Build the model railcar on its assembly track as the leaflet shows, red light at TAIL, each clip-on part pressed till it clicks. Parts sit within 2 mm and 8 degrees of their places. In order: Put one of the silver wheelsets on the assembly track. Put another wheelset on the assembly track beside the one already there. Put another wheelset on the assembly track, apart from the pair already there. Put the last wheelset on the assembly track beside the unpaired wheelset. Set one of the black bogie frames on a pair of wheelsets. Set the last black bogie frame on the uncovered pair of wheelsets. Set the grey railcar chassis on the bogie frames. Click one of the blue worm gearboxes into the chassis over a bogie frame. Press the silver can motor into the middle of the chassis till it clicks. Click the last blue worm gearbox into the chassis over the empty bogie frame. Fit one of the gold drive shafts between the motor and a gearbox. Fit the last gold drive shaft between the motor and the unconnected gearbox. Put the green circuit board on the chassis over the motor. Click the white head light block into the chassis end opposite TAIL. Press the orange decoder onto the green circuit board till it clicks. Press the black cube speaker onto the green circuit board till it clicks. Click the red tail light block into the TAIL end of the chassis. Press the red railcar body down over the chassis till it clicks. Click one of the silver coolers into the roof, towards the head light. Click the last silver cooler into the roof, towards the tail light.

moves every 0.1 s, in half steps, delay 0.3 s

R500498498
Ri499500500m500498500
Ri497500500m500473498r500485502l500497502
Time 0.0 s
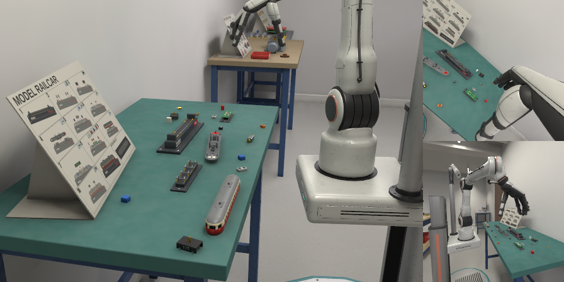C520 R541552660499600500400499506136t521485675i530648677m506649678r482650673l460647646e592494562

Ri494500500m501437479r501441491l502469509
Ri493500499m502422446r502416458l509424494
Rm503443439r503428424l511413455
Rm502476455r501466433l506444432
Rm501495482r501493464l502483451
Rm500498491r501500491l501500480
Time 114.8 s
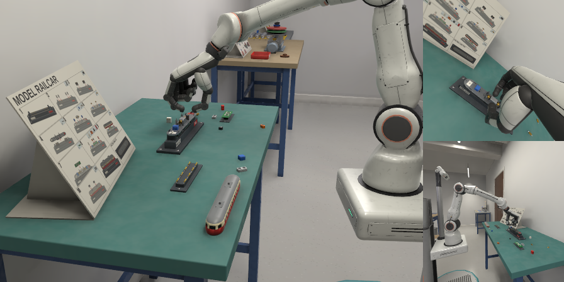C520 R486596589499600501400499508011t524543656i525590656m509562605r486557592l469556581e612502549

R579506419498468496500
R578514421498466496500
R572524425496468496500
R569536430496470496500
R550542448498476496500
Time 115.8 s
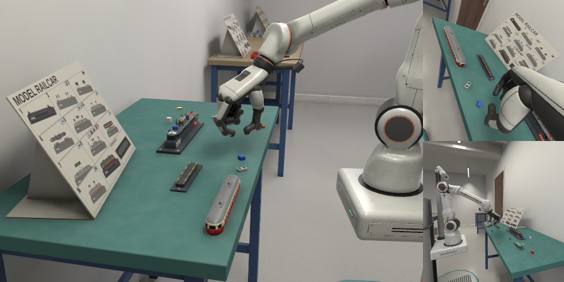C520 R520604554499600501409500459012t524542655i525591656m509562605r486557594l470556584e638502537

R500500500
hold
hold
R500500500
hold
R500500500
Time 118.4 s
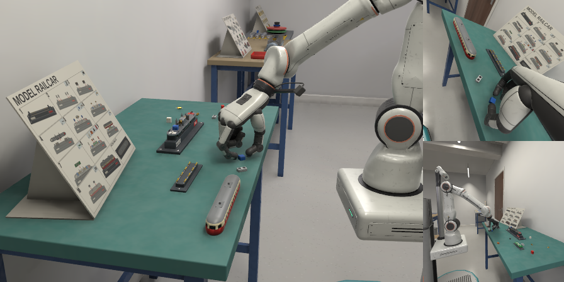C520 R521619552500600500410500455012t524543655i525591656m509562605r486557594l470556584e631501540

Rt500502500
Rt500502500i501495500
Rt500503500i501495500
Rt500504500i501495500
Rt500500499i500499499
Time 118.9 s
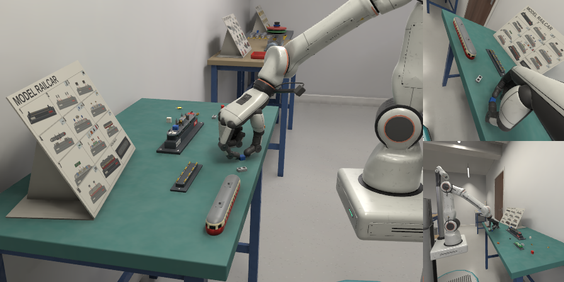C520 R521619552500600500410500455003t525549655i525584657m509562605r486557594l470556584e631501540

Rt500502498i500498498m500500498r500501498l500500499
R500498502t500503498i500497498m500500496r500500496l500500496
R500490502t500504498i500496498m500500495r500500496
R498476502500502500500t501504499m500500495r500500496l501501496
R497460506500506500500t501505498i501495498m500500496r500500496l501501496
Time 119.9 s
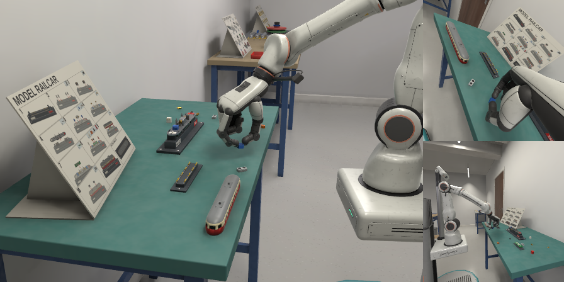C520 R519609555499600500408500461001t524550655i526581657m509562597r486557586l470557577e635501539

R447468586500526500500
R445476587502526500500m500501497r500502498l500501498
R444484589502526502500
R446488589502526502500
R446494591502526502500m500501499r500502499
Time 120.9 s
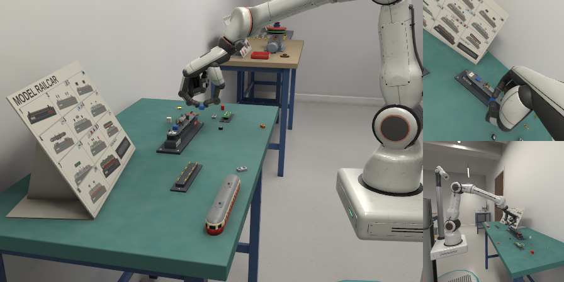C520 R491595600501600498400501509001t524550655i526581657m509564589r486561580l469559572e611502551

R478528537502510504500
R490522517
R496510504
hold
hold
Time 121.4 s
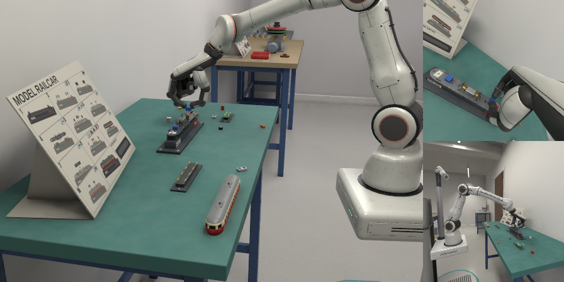C520 R481602616501600498403501525001t524550655i526581657m509564589r486561580l469559572e598507560

R502498498502500500500
hold
hold
hold
hold
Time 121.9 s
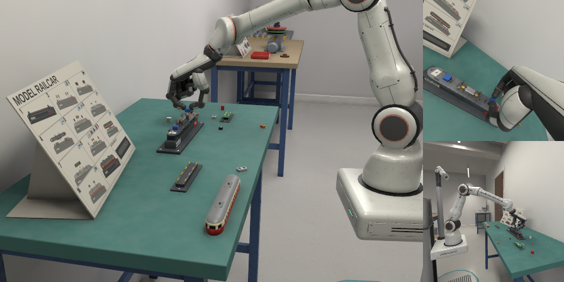C520 R480603616500600500403500525001t524550655i526581657m509564589r486561580l469559572e597507560

hold
R504498500
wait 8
R504504498
R506510497
R504512498
R502510498
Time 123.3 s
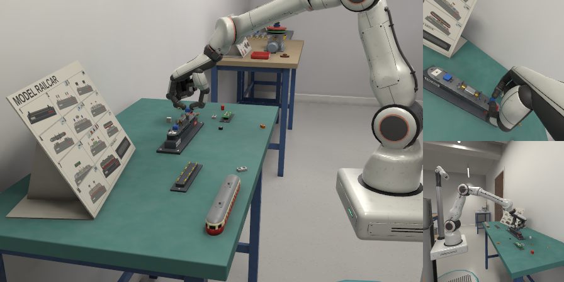C520 R481603616500600500403500525001t524550655i526581657m509564589r486561580l469559572e597507560

R502508498
R502506498500498500500
hold
R502500500
hold
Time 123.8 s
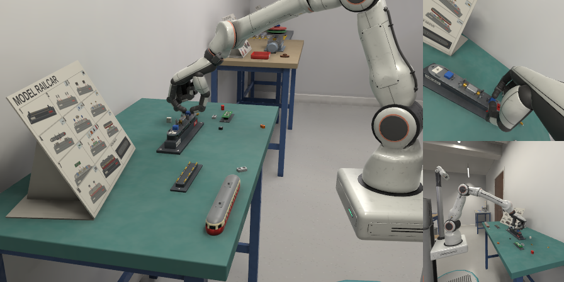C520 R481606616500600500403500525001t524550655i526581657m509564589r486561580l469559572e597507560

hold
hold
Rt501509496i501492496m500500501l501500501
R504500500t502516493i503485493m500499503r499499502l501500502
R504504500t503523488i504479488m500499502r499500501
R504506500t503523488l501500500
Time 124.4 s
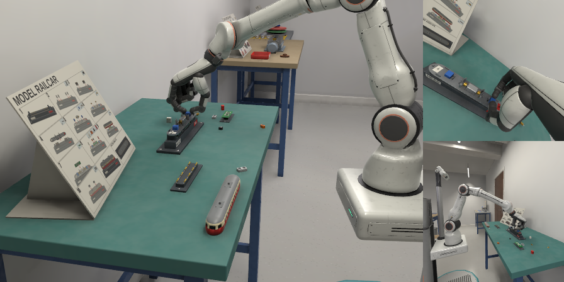C520 R481606616500600500403500524001t524550655i526581657m509564589r486561580l469559572e597507561

R504510498t503523488i504477487m500501499r500501498l500500499
R504514498i503477486m500501498
R504518498
R504520500
R504522500
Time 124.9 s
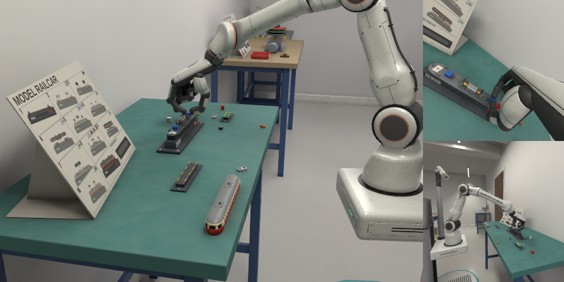C520 R481606616500600500403500524001t524551654i526582657m509564590r486561580l469559573e597507561

R506522499
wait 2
R502516500
R502510500
R502506500
R500502500
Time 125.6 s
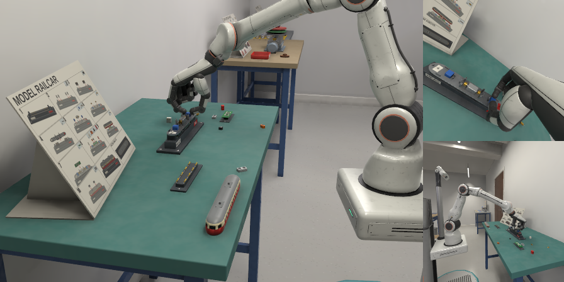C520 R481606616499600500403499524001t524551654i526582657m509564589r486561580l469559573e597508561

hold
R500500498t503518491i504482490
Rt501506497i501494497
Rt500499500i499500500
R502502498t499498500i497502500
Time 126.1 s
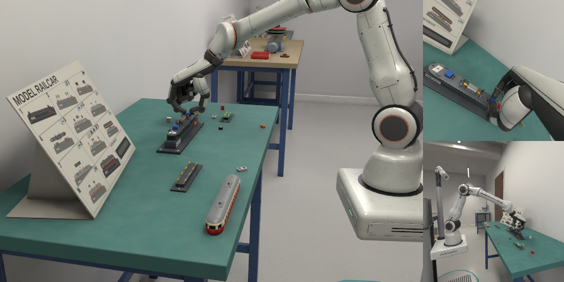C520 R481606616500600500403500524001t524550655i526581657m509564589r486561580l469559573e596508561

Rt500497500i499503500
Rt500497500i499503500
Rt500496500i499506500m500499502r500499502l500499502
Rt500498500m500499508r500500505l500500504
Ri500503499m500499508r500499506l501498505
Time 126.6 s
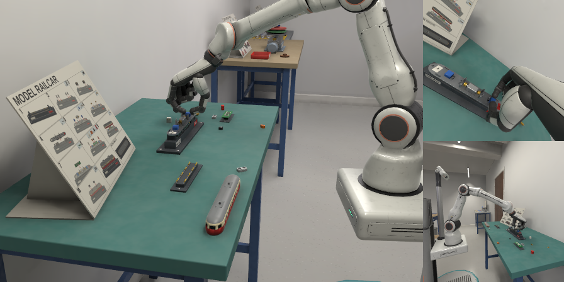C520 R481607616500600500403500524004t524548655i525583657m509564589r486561580l469559573e596508561

Rm500500509r500495506l502498508
R502496502m500500508r500496506l501498506
R504484516500504500500i500499500m500498506r500499506l501499505
R508474535500506500500m500499505r500501505
R513474561500508500500r500500503l501500502
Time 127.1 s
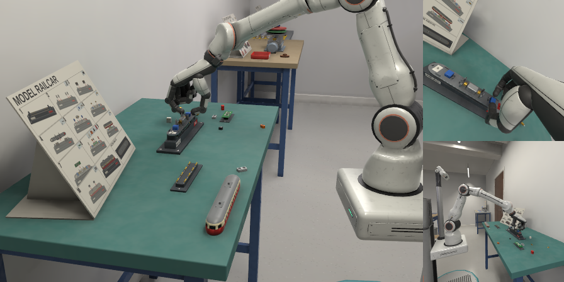C520 R481607616500600500403500524008t524546655i525588656m509563599r486557587l469556580e596508561

R515484581500510500500r500500502l500500502
R517490595500512500500
R517496599500514500500
R519502596500514502500
R517506595502514502500
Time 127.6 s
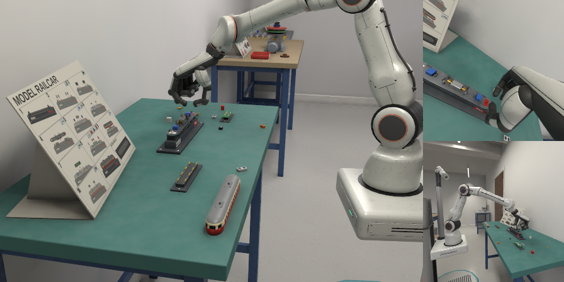C520 R483602629500600500405500530007t524546655i525588657m509562605r486557593l470556584e595509565

R516514591502514500500
R515520577502512500500
R512524551
R507522529504504502500
R503514510
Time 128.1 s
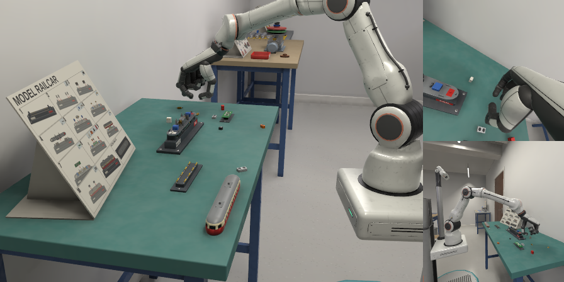C520 R487604657500600498410501543007t524546655i525588657m509562605r486557594l469556585e590516578

hold
hold
hold
R502498498
hold
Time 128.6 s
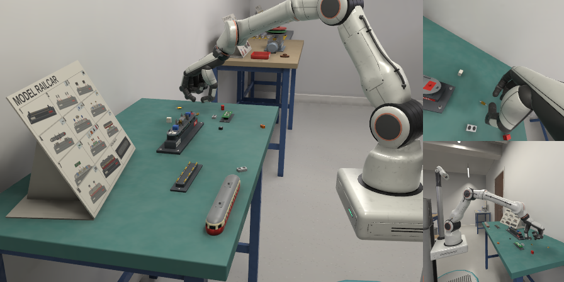C520 R488609663500600500411500545007t524546655i525588657m509562605r486557594l469556585e589518580

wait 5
R497510492500498500500
R494524485500496500500
R496534486
R500534496
R502532500
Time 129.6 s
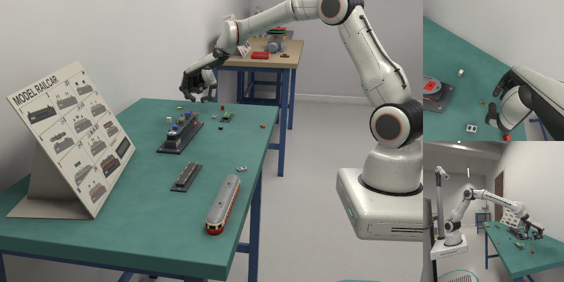C520 R488609663500600500410500545007t524546655i525588657m509562605r486557594l469556585e589518580

R502526498
R502516498
R502510498
R502508498
R502504498
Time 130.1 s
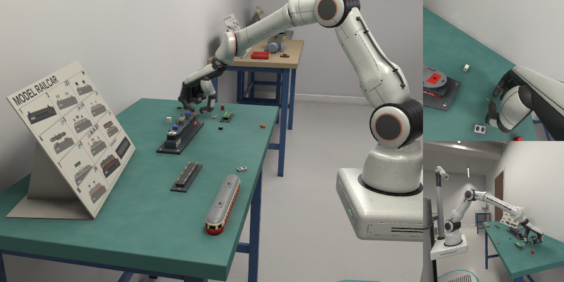C520 R487619661500600500410500544007t524546655i525588657m509562605r486557594l469556585e587519582

R502500500
Rt500503500i500498500
Rt500505500i500495500
R502500498
Rt500504500i500496501
Ri500496501
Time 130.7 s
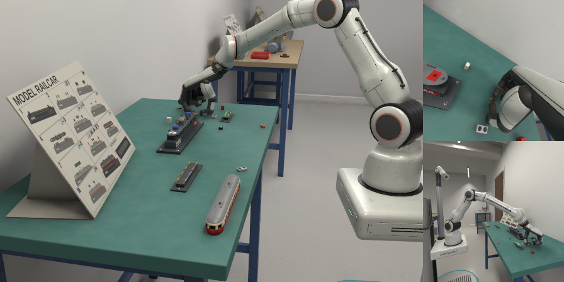C520 R487621661500600500410500544006t524547655i525587656m509562605r486557594l469556585e587520582

Rt500503500i500496501
Rt500503500i500495500
Rt500504500i500495500
Rt500504500i500495500
Rt500500499i500500501
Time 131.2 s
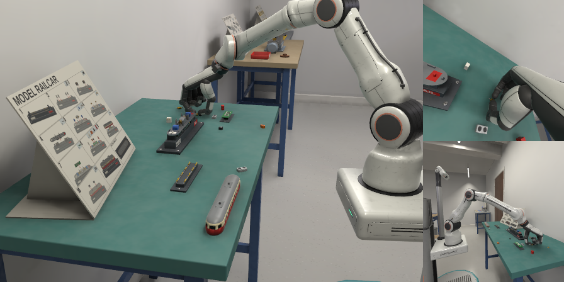C520 R487621661500600500410500544000t524552655i526580657m509562605r486557594l469556585e587520582

Rt501501498i501498498m500500499r500500499l501500498
Rt501503498i501497498m500499495r500500496l501501496
hold
R502492498m500500495r500500496l501501496
R502482498m500500495r500500496l501501497
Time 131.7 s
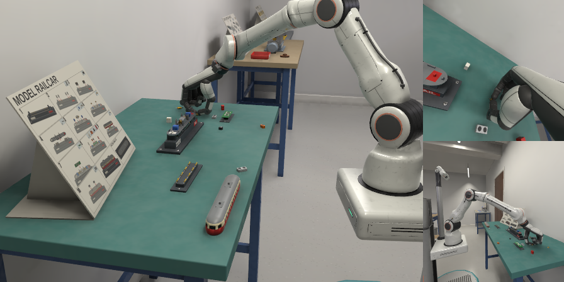C520 R487620661500600500410500544000t524554654i526577657m509562605r486557594l469556585e587520582

R501464494500498500500r500500496l500501497
R500448486m500500496r500501496l500500497
R494434466500496500500m500501496r500501496l500501497
R490428445500494500500
R487436423500492500500m500501497r500501497l500501497
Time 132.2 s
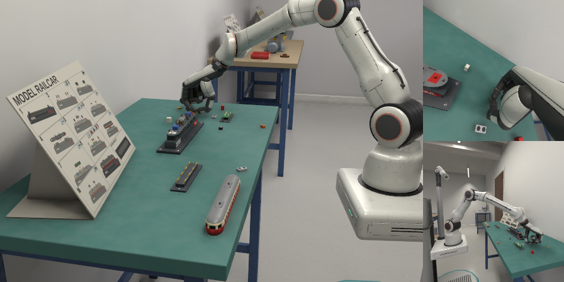C520 R487617661500600500410500543000t524555654i527577656m509561597r486557587l470558579e588519581

R488448411500492500500
R485458401498492498500m500501499r499502498
R483468399498492498500
R482478397498492500500
R484482397500492500500
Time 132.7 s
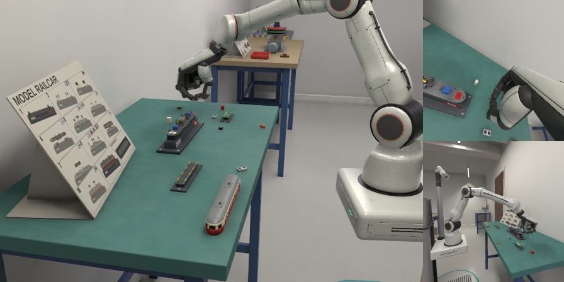C520 R484601645499600501408499538000t524555654i527577656m509562592r486558582l469559574e593512571

R484488395498494500500
R482494393498494500500
R482502397498492498500
R485508399498492498500
R485516405498492500500
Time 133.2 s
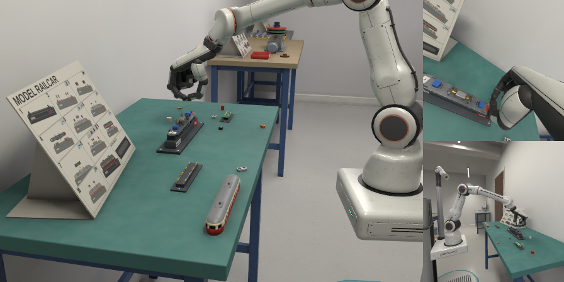C520 R480596617499600501405499532000t524555654i527577656m509563592r485560581l469559574e599506559

R487522417498494500500
R491526443498496500500
R496528466
R499516488
R502504498
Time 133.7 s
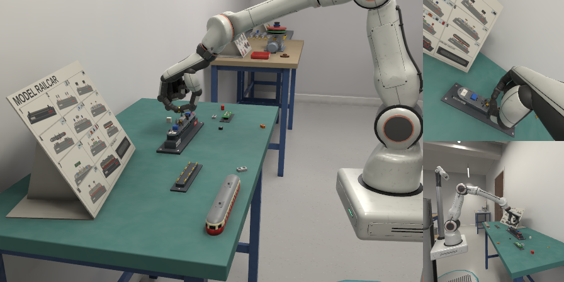C520 R475600590500600500403500526000t524555654i527577656m509563592r485560581l469559574e600505551

hold
hold
hold
hold
hold
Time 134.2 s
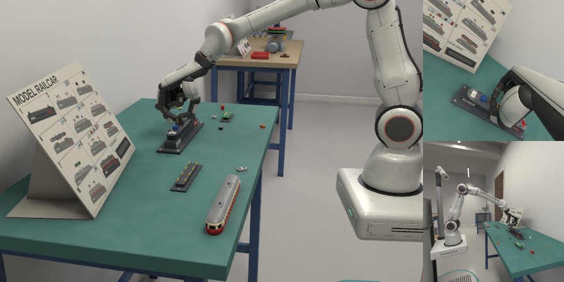C520 R475603587500600500403500525000t524555654i527577656m509563592r485560581l469559574e600505551

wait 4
R502508498
R502518498500502502500
R502520498
R504512500
R504508500i500496498
R502508500
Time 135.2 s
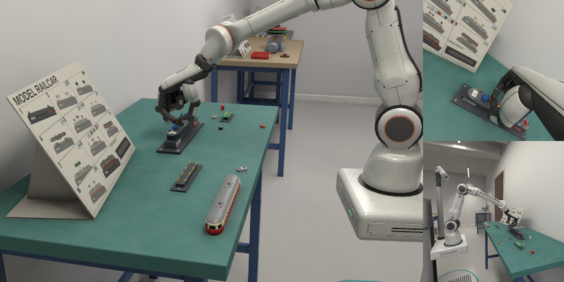C520 R474606587500600500403500526000t524555654i527577656m509563592r485560581l469559574e600505551

R502508500
hold
hold
R502502500
R502498500
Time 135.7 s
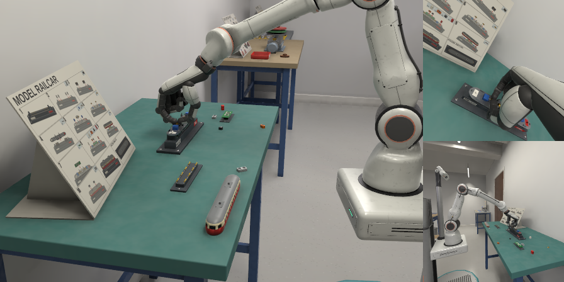C520 R474606587499600500403499526000t524555653i526577656m509563592r485560581l469559574e599505552

R502494500
R504490500
R502488500
hold
R502496502
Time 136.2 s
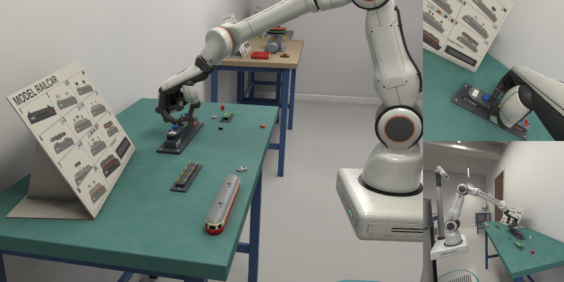C520 R475606587499600500403500526000t524555654i526577656m509563592r485560581l469559574e600505551

hold
hold
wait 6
R500502500502504500500
R500506500
R502510500500504500500
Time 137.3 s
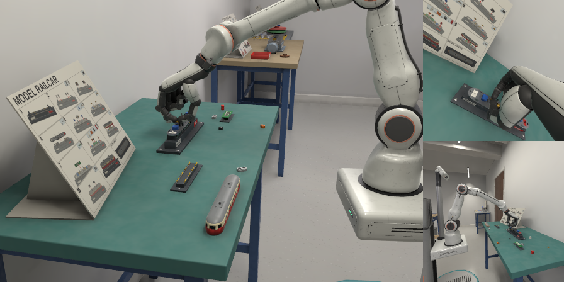C520 R475605587499600500404500526000t524555654i526577656m509563592r485560581l469559574e600505551

R502510502
R502508500
R502504500
hold
hold
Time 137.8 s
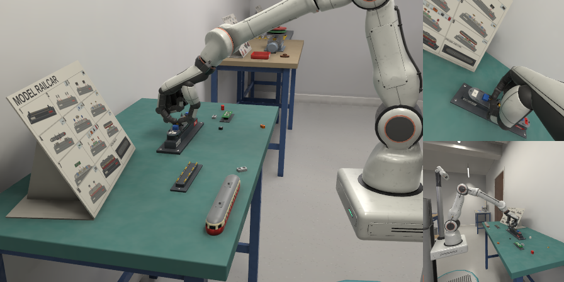C520 R474607587500600500404500529000t524555654i526577656m509563592r485560581l469559574e599505551

Rt500501500i500498499
Rt500500501i500499500
Rt500499500i500501500
Rt500498500i500502500
Rt500497499i500503499
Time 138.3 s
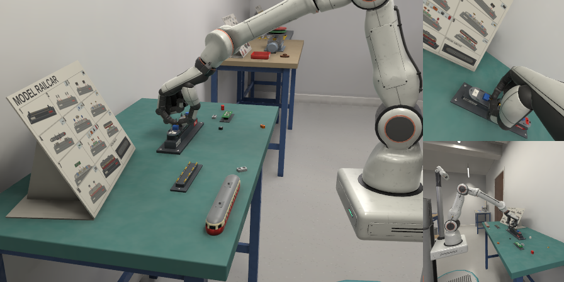C520 R474607587500600500404500529000t524555654i526577656m509563592r485560581l469559574e599505551

Rt500497500i499503500
Rt500495500i499507500m500498504r500498503l500499502
Rm500497506r500498506l501496504
Rm500496507r500499505l501497505
Rm499501509r500500503l501497505
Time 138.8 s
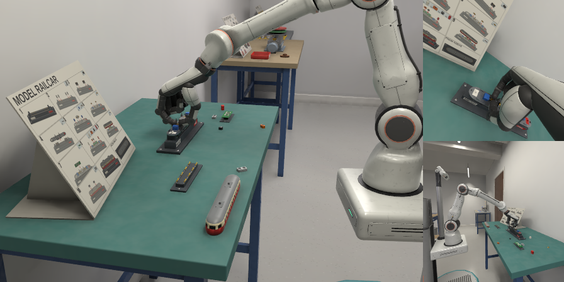C520 R475608587500600500404500529000t524551654i526580656m509563592r485560581l469559574e599505551

R502492500m499502507r500500503l501500502
R502480500r500500503l501500502
R501468510500502500500t500498500i499502500m500501503r500500503l501500503
R501462528500510500500r500500503
R502464552500520500500i500501500r500500503l500500502
